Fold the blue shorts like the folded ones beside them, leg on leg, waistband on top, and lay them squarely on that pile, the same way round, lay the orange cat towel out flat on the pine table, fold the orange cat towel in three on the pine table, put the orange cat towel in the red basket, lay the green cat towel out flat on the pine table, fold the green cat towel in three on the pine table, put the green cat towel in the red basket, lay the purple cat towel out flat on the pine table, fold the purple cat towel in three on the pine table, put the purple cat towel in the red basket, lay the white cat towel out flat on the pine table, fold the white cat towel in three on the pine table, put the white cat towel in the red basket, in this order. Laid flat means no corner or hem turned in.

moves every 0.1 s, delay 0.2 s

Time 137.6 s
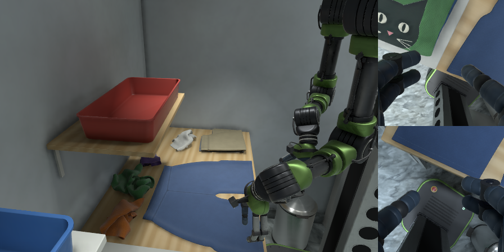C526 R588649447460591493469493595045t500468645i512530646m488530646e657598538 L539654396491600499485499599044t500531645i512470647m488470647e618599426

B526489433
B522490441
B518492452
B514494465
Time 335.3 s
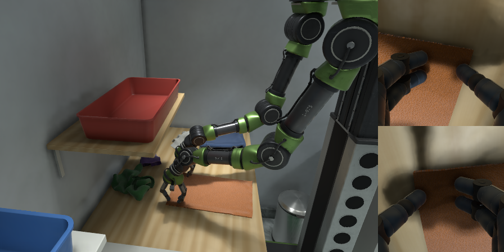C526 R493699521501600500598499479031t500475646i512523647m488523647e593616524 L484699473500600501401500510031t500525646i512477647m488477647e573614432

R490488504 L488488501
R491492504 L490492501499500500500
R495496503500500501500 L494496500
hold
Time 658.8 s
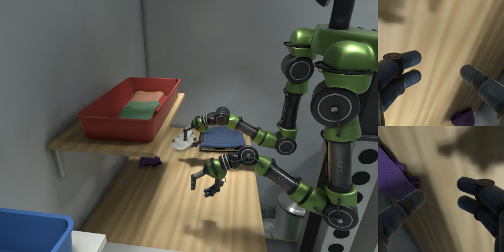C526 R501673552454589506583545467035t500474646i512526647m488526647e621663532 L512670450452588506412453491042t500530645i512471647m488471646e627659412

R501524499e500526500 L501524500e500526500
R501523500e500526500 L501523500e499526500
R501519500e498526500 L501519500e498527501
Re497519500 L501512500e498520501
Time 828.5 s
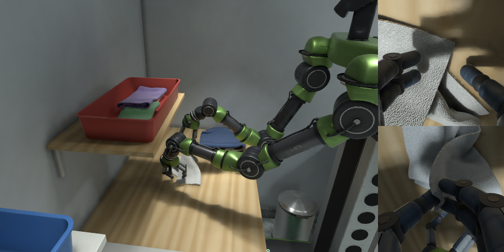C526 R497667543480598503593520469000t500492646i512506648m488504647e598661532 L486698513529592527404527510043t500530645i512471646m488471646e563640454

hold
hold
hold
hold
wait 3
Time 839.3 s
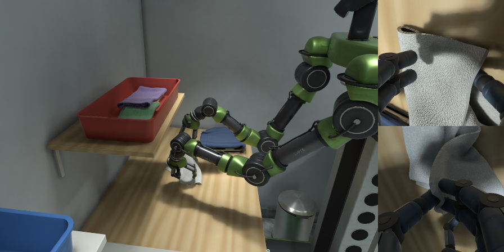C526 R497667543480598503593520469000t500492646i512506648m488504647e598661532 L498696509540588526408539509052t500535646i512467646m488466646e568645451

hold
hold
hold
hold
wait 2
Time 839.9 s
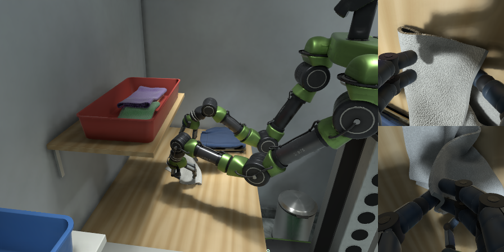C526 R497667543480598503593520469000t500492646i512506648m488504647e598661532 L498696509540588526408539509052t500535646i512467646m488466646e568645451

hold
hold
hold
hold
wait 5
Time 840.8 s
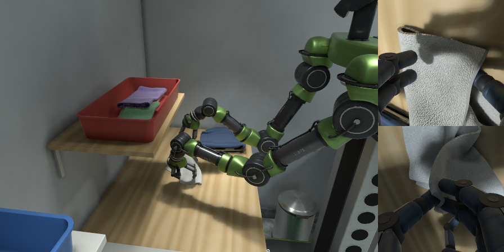C526 R497667543480598503593520469000t500492646i512506648m488504647e598661532 L498696509540588526408539509052t500535646i512467646m488466646e568645451

hold
hold
hold
hold
hold
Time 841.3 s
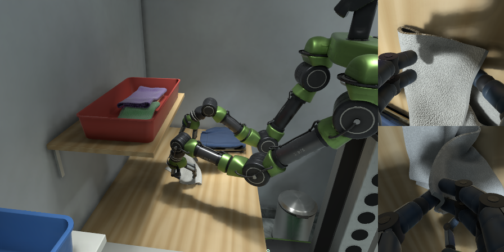C526 R497667543480598503593520469000t500492646i512506648m488504647e598661532 L498696509540588526408539509052t500535646i512467646m488466646e568645451

hold
hold
hold
hold
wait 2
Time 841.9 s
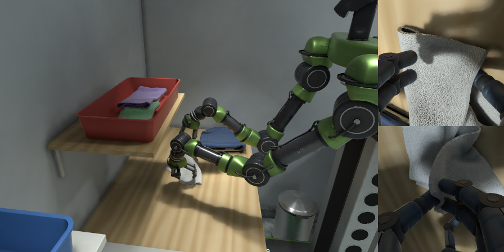C526 R497667543480598503593520469000t500492646i512506648m488504647e598661532 L498696509540588526408539509052t500535646i512467646m488466646e568645451

hold
hold
hold
hold
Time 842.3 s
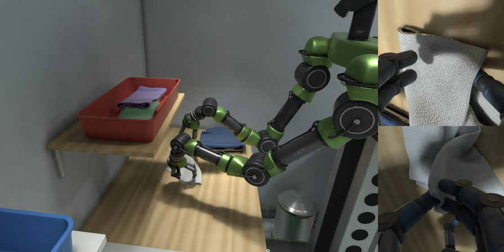C526 R497667543480598503593520469000t500492646i512506648m488504647e598661532 L498696509540588526408539509052t500535646i512467646m488466646e568645451

hold
hold
hold
hold
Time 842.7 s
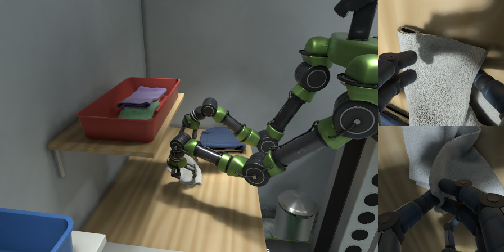C526 R497667543480598503593520469000t500492646i512506648m488504647e598661532 L498696509540588526408539509052t500535646i512467646m488466646e568645451

hold
hold
hold
hold
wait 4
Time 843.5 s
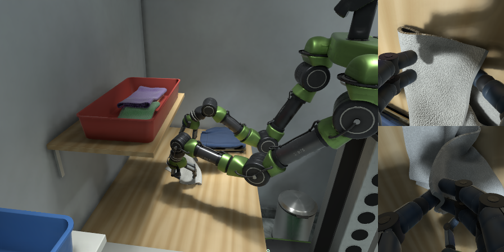C526 R497667543480598503593520469000t500492646i512506648m488504647e598661532 L498696509540588526408539509052t500535646i512467646m488466646e568645451

hold
hold
L501499498
L502498497500501501500
L502498495500501502500
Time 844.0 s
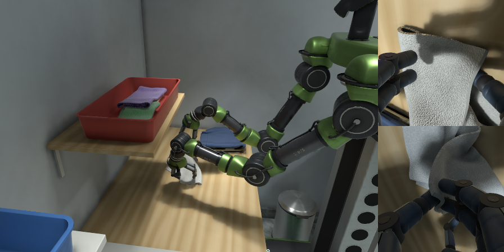C526 R497667543480598503593520469000t500492646i512506648m488504647e598661532 L498696509540588526408539509052t500535646i512467646m488466646e568645451

L503498494500501502500
L503498494501501502500
L503497494501501502500
L502498495501501502500
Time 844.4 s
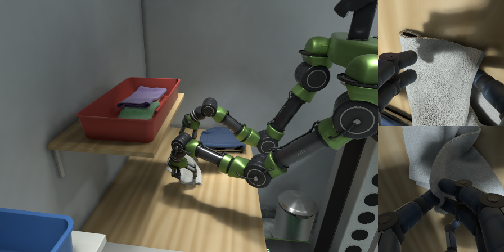C526 R497667543480598503593520469000t500492646i512506648m488504647e598661532 L498696507538589526408537511052t500535646i512467646m488466646e569647450

L502498496
hold
hold
hold
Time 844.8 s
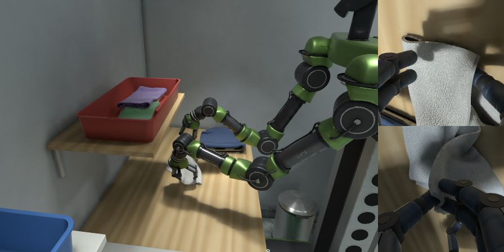C526 R497667543480598503593520469000t500492646i512506648m488504647e598661532 L499696506537589526407535512052t500535646i512467646m488466646e571649449

hold
hold
hold
hold
hold
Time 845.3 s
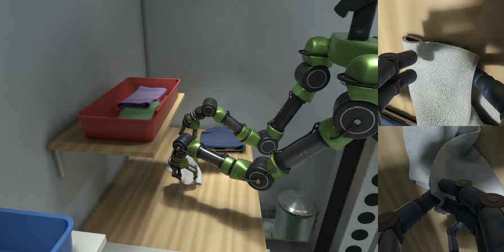C526 R497667543480598503593520469000t500492646i512506648m488504647e598661532 L499696506537589526407535512052t500535646i512467646m488466646e571649449

hold
hold
hold
hold
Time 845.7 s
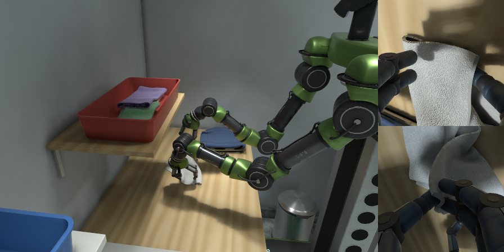C526 R497667543480598503593520469000t500492646i512506648m488504647e598661532 L499696506537589526407535512052t500535646i512467646m488466646e571649449

hold
hold
hold
hold
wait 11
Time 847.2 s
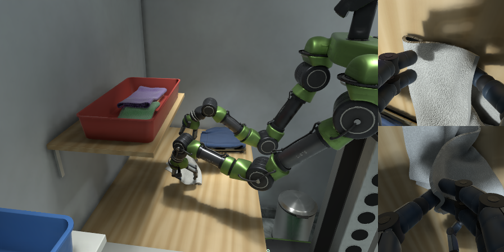C526 R497667543480598503593520469000t500492646i512506648m488504647e598661532 L499696506537589526407535512052t500535646i512467646m488466646e571649449

hold
hold
hold
hold
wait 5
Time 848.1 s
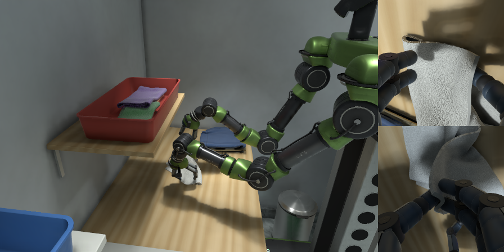C526 R497667543480598503593520469000t500492646i512506648m488504647e598661532 L499696506537589526407535512052t500535646i512467646m488466646e571649449

hold
hold
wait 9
L500499500t500495500i500505500m500505500
L498500500
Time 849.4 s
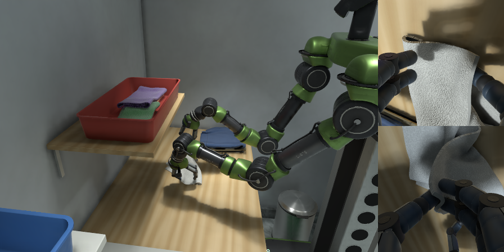C526 R497667543480598503593520469000t500492646i512506648m488504647e598661532 L499696506537589526407535512052t500535646i512467646m488466646e571649449

L497500500t500495500
L497500500t500494500i500505500m500505500
L498499500t500494500i500505500m500505500
L498500500t500494500i500505500
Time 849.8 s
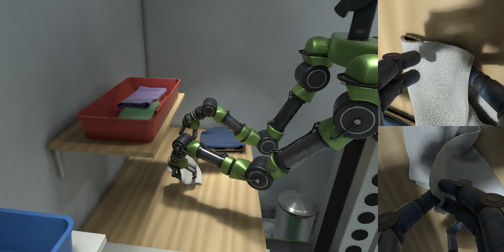C526 R497667543480598503593520469000t500492646i512506648m488504647e598661532 L498696506537589526407535512044t500531646i512471646m488470646e570648449

L498500500t500494500i500505500m500504500
L497500500t500494500i500505500m500504500
L497499500t500494500i500505500m500504500
L497499500t500494500i500505500m500504500
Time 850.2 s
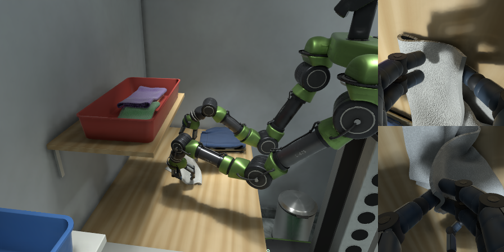C526 R497667543480598503593520469000t500492646i512506648m488504647e598661532 L497696506537589526407535512032t500524646i512476646m488475646e569647449

L498499500t500494500i500505500m500504500
L498500500t500494499i500505500m500504500
L498500500t500494499i500505500m500504500
L497500500t500495500i500505500m500504500
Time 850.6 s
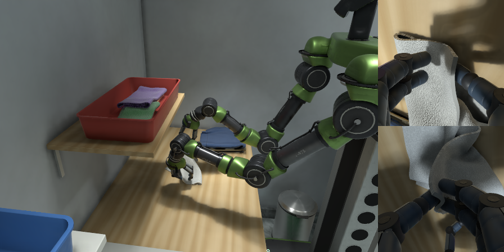C526 R497667543480598503593520469000t500492646i512506648m488504647e598661532 L496696507537589526407535512019t500517646i512482646m488479646e568646450

L497499500t500496500i500505500m500504500
L498500500t500496500i500505500m500504500
L498499500t500495500i500505500m500504500
L498499500i500505500m500504500
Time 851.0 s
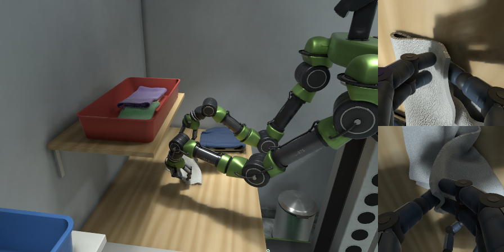C526 R497667543480598503593520469000t500492646i512506648m488504647e598661532 L495696507537589526407535512008t500511645i512487646m488484646e567645450

L498499500t500496500i500505500m500504500
Lt500495500i500506500m500505500
Lt500494499i500507499m500505500
L501499499t500498499i500508499m500506500
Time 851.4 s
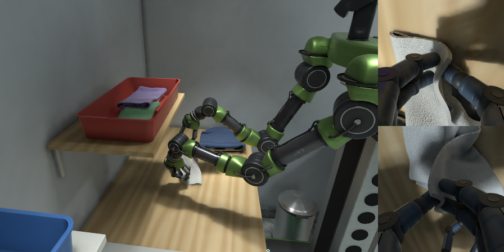C526 R497667543480598503593520469000t500492646i512506648m488504647e598661532 L494696507537589526407535512001t500507646i512491647m488488647e566644450

Li500504498m500507499
Lm500507499
Lm500508499
hold
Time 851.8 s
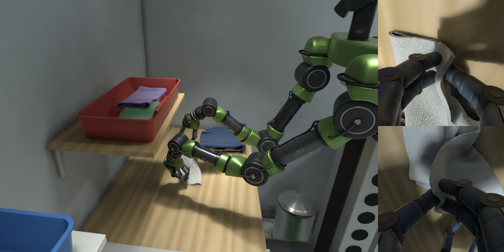C526 R497667543480598503593520469000t500492646i512506648m488504647e598661532 L493696507537589526407535512000t500509647i512492648m488492648e566644450

Lt500491496i500507497m500507497
Lt500479489i500517492m500516492
Lt500468480i500526486m500524485
Lt500466477i500528484m500527483
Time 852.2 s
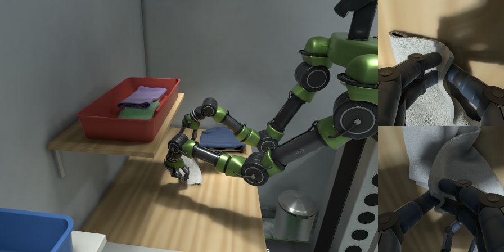C526 R497667543480598503593520469000t500492646i512506648m488504647e598661532 L493696507537589526407535512000t500509647i512492648m488493648e566644450

hold
Li500526485m500526485
hold
hold
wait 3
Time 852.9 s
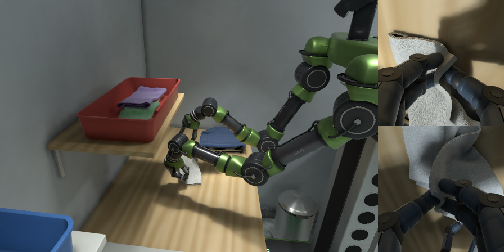C526 R497667543480598503593520469000t500492646i512506648m488504647e598661532 L494696507537589526407535512000t500506645i512495647m488495647e566644450

hold
hold
hold
hold
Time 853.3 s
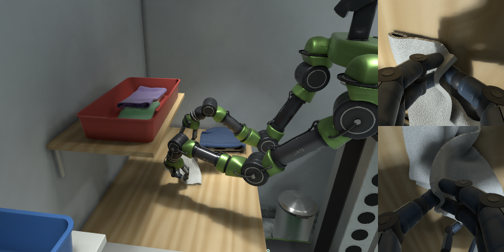C526 R497667543480598503593520469000t500492646i512506648m488504647e598661532 L494696507537589526407535512000t500506645i512495647m488495647e566644450

hold
hold
hold
hold
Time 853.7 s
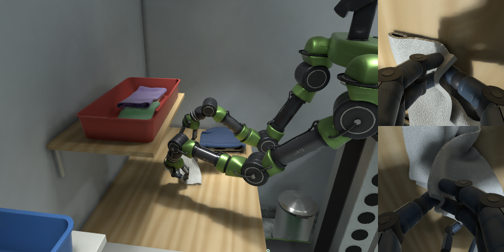C526 R497667543480598503593520469000t500492646i512506648m488504647e598661532 L494696507537589526407535512000t500506645i512495647m488495647e566644450

hold
hold
hold
hold
